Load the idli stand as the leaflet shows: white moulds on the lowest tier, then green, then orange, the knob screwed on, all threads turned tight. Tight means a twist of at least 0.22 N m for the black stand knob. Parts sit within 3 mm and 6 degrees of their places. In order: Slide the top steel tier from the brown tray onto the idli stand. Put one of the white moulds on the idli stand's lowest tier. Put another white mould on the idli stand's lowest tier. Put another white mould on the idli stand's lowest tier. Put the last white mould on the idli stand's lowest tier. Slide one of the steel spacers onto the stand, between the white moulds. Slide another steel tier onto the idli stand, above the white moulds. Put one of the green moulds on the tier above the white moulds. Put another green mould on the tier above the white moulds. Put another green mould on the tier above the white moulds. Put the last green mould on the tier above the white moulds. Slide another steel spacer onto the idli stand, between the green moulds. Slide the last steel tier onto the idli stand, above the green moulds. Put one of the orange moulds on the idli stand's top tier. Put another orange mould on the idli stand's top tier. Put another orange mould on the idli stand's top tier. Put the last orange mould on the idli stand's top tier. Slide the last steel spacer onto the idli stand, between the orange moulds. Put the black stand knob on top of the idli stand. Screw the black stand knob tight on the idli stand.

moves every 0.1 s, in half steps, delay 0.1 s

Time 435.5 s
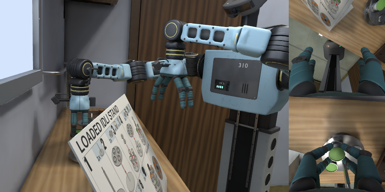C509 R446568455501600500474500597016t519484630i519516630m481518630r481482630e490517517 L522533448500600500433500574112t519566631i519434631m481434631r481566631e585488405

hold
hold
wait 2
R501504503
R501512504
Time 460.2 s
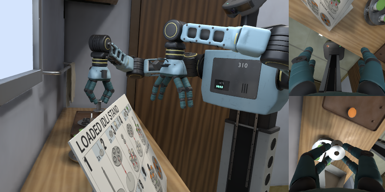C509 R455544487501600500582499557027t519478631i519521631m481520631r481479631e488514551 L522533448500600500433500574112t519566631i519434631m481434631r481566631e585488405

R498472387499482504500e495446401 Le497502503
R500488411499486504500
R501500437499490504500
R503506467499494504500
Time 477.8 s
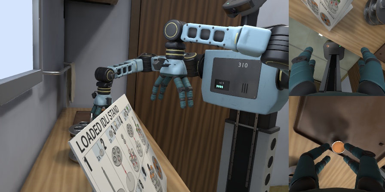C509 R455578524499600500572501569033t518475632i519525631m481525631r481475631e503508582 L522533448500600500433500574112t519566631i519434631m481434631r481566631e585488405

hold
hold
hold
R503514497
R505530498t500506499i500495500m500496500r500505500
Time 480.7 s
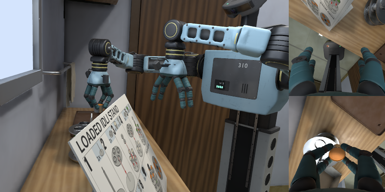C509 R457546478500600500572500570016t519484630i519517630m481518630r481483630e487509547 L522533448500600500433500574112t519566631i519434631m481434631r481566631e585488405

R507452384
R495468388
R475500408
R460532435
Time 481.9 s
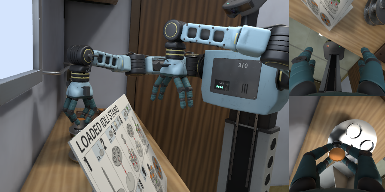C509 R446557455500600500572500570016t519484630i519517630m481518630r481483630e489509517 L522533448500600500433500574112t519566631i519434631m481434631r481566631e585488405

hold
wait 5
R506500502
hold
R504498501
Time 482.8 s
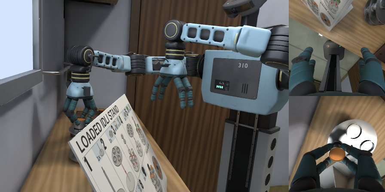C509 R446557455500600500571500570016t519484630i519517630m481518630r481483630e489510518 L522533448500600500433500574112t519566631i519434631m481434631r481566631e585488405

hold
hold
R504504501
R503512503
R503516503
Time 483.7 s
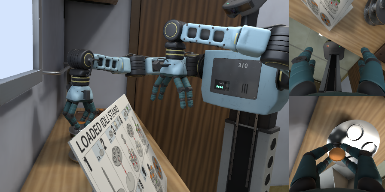C509 R445560455500600500572500570018t519484630i519517630m481519630r481482630e489511518 L522533448500600500433500574112t519566631i519434631m481434631r481566631e585488405

Rt500495500i500504500m500505500r500496500
hold
Rt500498500m500501500
Rt500498500i500502500m500501500r500498500
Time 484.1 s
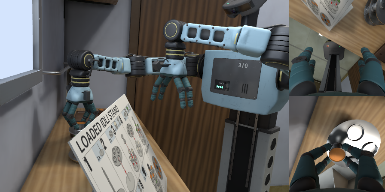C509 R446561455500600500572500570027t519478630i519522630m481523630r481478630e489511518 L522533448500600500433500574112t519566631i519434631m481434631r481566631e585488405

Rt500497501i500503501m500501501r500497501
Rm500502501
hold
Ri500502500
Rt500499500i500501500
hold
R504494501
R504476501502502501500
R503452503501506503500
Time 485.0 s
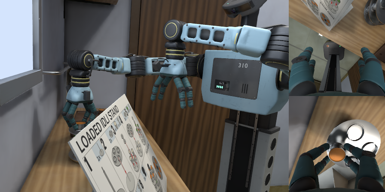C509 R446560455500600500572500570033t519475631i519525631m481525631r481476631e489511518 L522533448500600500433500574112t519566631i519434631m481434631r481566631e585488405

R509428512504516506500
R511416527508526507500
R511422559510528508500
R503438588511526506500
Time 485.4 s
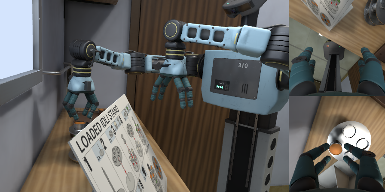C509 R446548458497600503578501562033t519475631i519525631m481525631r481476631e488506522 L522533448500600500433500574112t519566631i519434631m481434631r481566631e585488405

R492462612508520503500
R483486626506514502500
R475504631504510499500
R473516630504510499500
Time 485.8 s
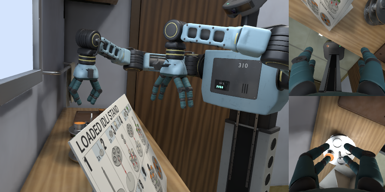C509 R444542477494600507585501553033t519475631i519525631m481525631r481476631e486506539 L522533448500600500433500574112t519566631i519434631m481434631r481566631e585488405

R471522630504508499500
R472526628506508502500
R472530628506508502500
R474530627504508501500
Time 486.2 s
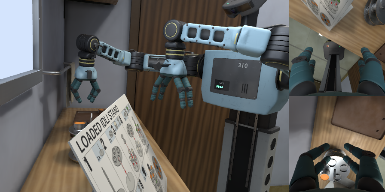C509 R439546497494599509587500549033t519475631i519525631m481525631r481476631e488507552 L522533448500600500433500574112t519566631i519434631m481434631r481566631e585488405

R474532627504508501500
R477534625504508501500
R479534626504508501500
R480534627504508501500
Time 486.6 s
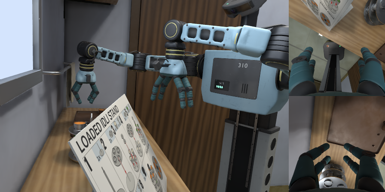C509 R433553522494599512590500544033t519475631i519525631m481525631r481476631e494508569 L522533448500600500433500574112t519566631i519434631m481434631r481566631e585488405

R484534628504508501500
R487534627504508501500
R491534628504506501500
R492532629503506503500
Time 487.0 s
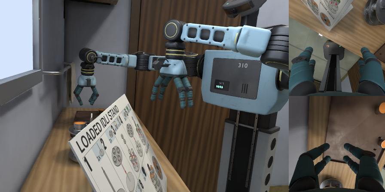C509 R430559545494599514592500539033t519475631i519525631m481525631r481476631e500507578 L522533448500600500433500574112t519566631i519434631m481434631r481566631e585488405

R495532628503506503500
R499532629503508503500
R503532628504506501500
R507530630504506501500
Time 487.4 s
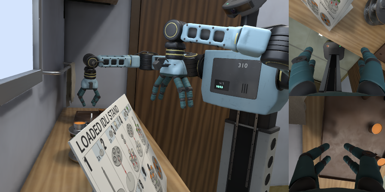C509 R429565565494599515593500536033t519475631i519525631m481525631r481476631e504506584 L522533448500600500433500574112t519566631i519434631m481434631r481566631e585488405

R511528629504506501500
R516528629504506501500
R522528629
R527528626501504503500
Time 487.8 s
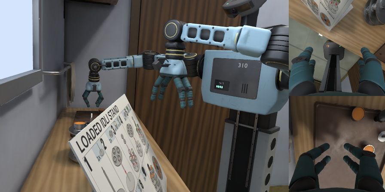C509 R430571591495598517594500533033t519475631i519525631m481525631r481476631e509504589 L522533448500600500433500574112t519566631i519434631m481434631r481566631e585488405

R531526621501504503500
R533524609
R529522585
R522520557502502501500
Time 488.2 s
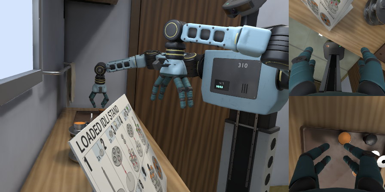C509 R435577611494598517595500531033t519475631i519525631m481525631r481476631e512503591 L522533448500600500433500574112t519566631i519434631m481434631r481566631e585488405

R513512528
R507506511
hold
hold
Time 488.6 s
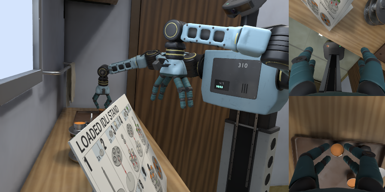C509 R437579617494598518595500530033t519475631i519525631m481525631r481476631e512503591 L522533448500600500433500574112t519566631i519434631m481434631r481566631e585488405

hold
hold
hold
R501496496
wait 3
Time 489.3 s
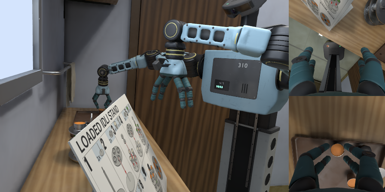C509 R437579617494598518595500530033t519475631i519525631m481525631r481476631e512503591 L522533448500600500433500574112t519566631i519434631m481434631r481566631e585488405

R503514499498500499500
R503530499494500498500t500504500i500496500m500495500r500505500
R503540499492500497500
R504536499492500499500t500504500i500496500m500495500r500505500
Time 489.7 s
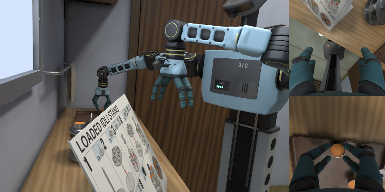C509 R437582616495599516595500530030t519477631i519523631m481523631r481478631e511504590 L522533448500600500433500574112t519566631i519434631m481434631r481566631e585488405

R504522499t500504500i500496500m500499500r500505500
Rt499500500i500499500m500498499r500502499
Rt500503499i500494498m500493498r500506498
Rt500505498i500490497m500489496r500510496
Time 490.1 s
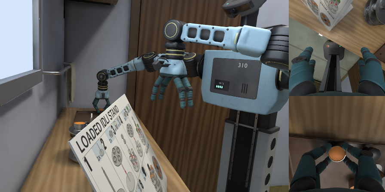C509 R437586616495599513595500530024t519480631i519520631m481519631r481482631e509506589 L522533448500600500433500574112t519566631i519434631m481434631r481566631e585488405

Rt500506498r500511496
Rm500491497
hold
R504494499
R504482499502500501500
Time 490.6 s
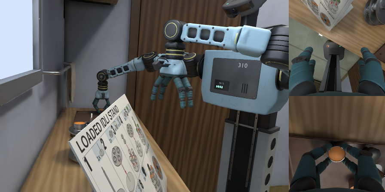C509 R437586616495599513595500530020t519482630i519518630m481517630r481483630e509506589 L522533448500600500433500574112t519566631i519434631m481434631r481566631e585488405

R502468494506500502500
R495462471
R487464440
R482468409500502500500
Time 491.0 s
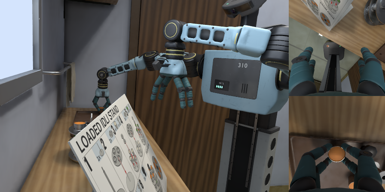C509 R436582614495599516595500530020t519482630i519518630m481517630r481483630e511504590 L522533448500600500433500574112t519566631i519434631m481434631r481566631e585488405

R477472386i500491497m500491497r500511496
R476472375498502499500t500506498i500489496m500489496r500512495
R480470372t500507498i500488496m500488496r500514495
R484468371
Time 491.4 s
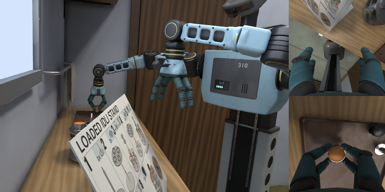C509 R432577594495599516596500529019t519482630i519517630m481516630r481483630e509504588 L522533448500600500433500574112t519566631i519434631m481434631r481566631e585488405

R487468370
R489470371498502499500
R493468370
R497468372
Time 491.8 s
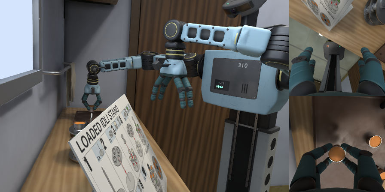C509 R429571572495599515596500528018t519483630i519517630m481516630r481484630e504507584 L522533448500600500433500574112t519566631i519434631m481434631r481566631e585488405

R501466371e463508455 Le499500502
R506466370
R508466369
R514468371498502499500
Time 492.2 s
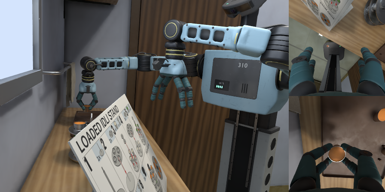C509 R429566549495599515596500528018t519483630i519517630m481516630r481484630e498508576 L522533448500600500433500574112t519566631i519434631m481434631r481566631e585488405

R516468372
R520470371
R525472371
R528472372
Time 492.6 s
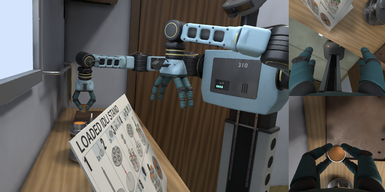C509 R431561529496599515596500527018t519483630i519517630m481516630r481484630e494509568 L522533448500600500433500574112t519566631i519434631m481434631r481566631e585488405

R530474373
R533476372500502500500
R537480373
R539484372
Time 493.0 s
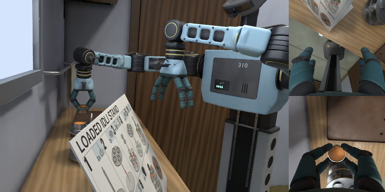C509 R436557503496599515596500526018t519483630i519517630m481516630r481484630e488509551 L522533448500600500433500574112t519566631i519434631m481434631r481566631e585488405

R540488374498500499500
R539494378
R538500388
R531506413497502501500
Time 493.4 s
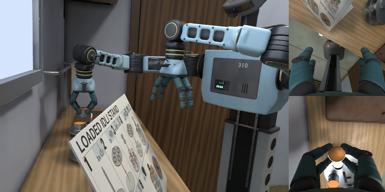C509 R442555481497599514597500526018t519483630i519517630m481516630r481484630e487510535 L522533448500600500433500574112t519566631i519434631m481434631r481566631e585488405

R523510442
R513508471
hold
hold
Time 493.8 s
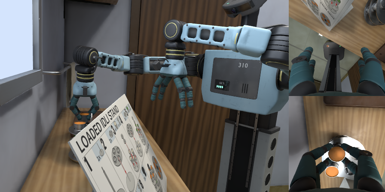C509 R446557471496599514597500525018t519483630i519517630m481516630r481484630e487510529 L522533448500600500433500574112t519566631i519434631m481434631r481566631e585488405

hold
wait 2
Rt499506498i501488495m501488495
hold
hold
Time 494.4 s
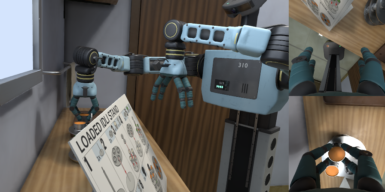C509 R445557471496599513597500525018t519483630i519517630m481516630r481484630e487510529 L522533448500600500433500574112t519566631i519434631m481434631r481566631e585488405

hold
Rt500503499i501494498m501493498r501509497
R504498501i501494498m501493498r501509497
Ri501493498m501493497r501509497
Ri501493498m501492497r501509497
R504498501
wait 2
R506504502496500499500
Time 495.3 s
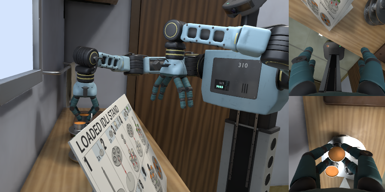C509 R446557471496599513597500525019t519482630i519518630m481517630r481483630e487510530 L522533448500600500433500574112t519566631i519434631m481434631r481566631e585488405

R506510502494498498500
R505516504494498498500
R503516503t500502499i501495498m501494498r501507497
R502512501t500501500i500498500m500498500r500502500
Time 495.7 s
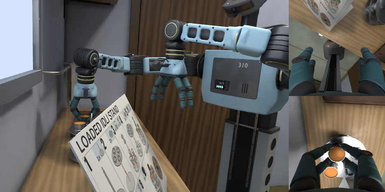C509 R446559471497599511597500526019t519482630i519518630m481517630r481483630e487511531 L522533448500600500433500574112t519566631i519434631m481434631r481566631e585488405

Rt500499500i500501500m500501500r500499500
Rt500497500i500503500m500503500r500497500
Rt500496500i500504500m500504500r500496500
hold
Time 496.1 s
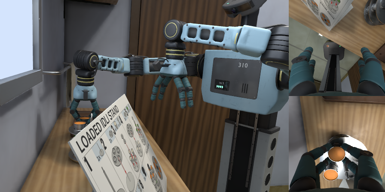C509 R446561471497599510597500526024t519480630i519520630m481519630r481481630e487512531 L522533448500600500433500574112t519566631i519434631m481434631r481566631e585488405

Rt500499500m500503500r500497500
Rt500499500i500502500m500503500r500497500
Rt500498501i500502501m500503501r500497501
Ri500502501m500503501
Ri500502501
